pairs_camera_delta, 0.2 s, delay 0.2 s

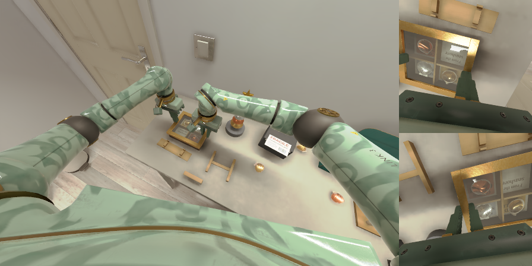R 28 2 600, 0 55 84, -88 -39 25, 15. L -112 -65 628, 12 59 80, -88 -31 37, 0. Base. Camera 552, 0 -55 -84

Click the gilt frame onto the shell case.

R: position x=+0 y=+1 z=+1 rotation rx=+0.0 ry=+0.1 rz=-0.1 grip=-15 | L: position x=+0 y=+3 z=+6 | base forward=+0 left=+0 turn_left=+0.0
